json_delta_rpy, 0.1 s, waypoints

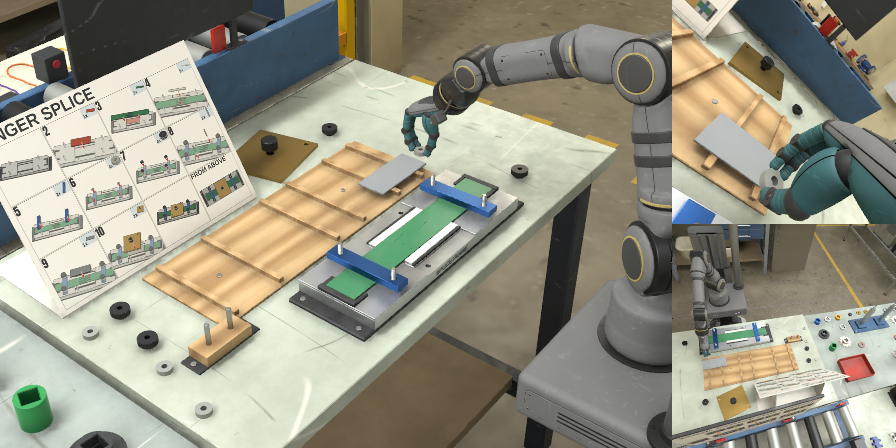R 547 -89 77, 1 0 -100, 99 -16 2, 17, tips 13 24 104, 20 54 105, 6 53 106. Base. Camera -285 1113 953, 53 -62 -58, -77 -64 -2

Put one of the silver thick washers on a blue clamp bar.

{"arm": {"position": {"x": -52.6, "y": 35.8, "z": 6.3}, "rotation": {"roll": 0.3, "pitch": 0.7, "yaw": 2.2}, "grip": 0.05, "thumb": {"thumb_x": -0.2, "thumb_y": 8.0, "thumb_z": -1.7}, "index": {"index_x": -0.3, "index_y": -1.2, "index_z": -0.5}, "middle": {"middle_x": -0.2, "middle_y": -4.1, "middle_z": -1.7}}, "base": {"forward": -0.2, "left": -0.8, "turn_left": 0.0}}
